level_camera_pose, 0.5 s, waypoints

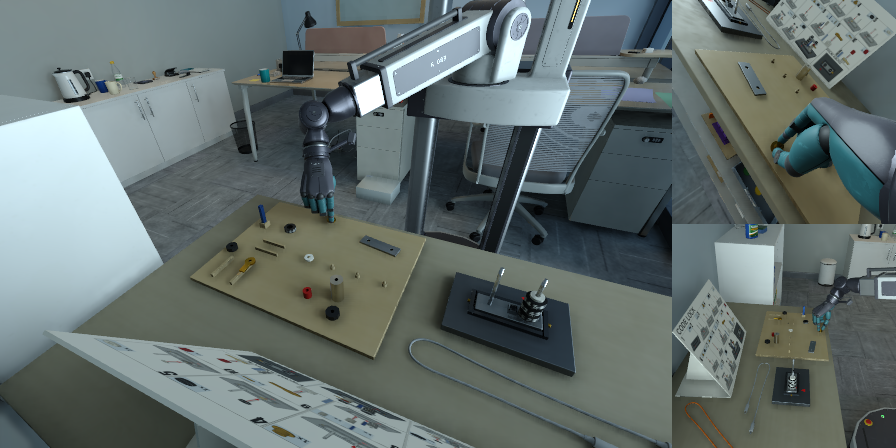R -37 418 610, 9 100 0, -3 0 -100, 0, tips 15 37 121, 16 60 122, 6 34 83, -8 30 75, -17 31 66. Base. Camera 443, -3 59 81, 100 6 0
R491604403509600500497500400000t500500500i500500500m500500500r500500500l500500500 B500500500

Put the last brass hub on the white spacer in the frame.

R496598396509600500497500400000t501505498i501495499m500498493r500498493l501499496
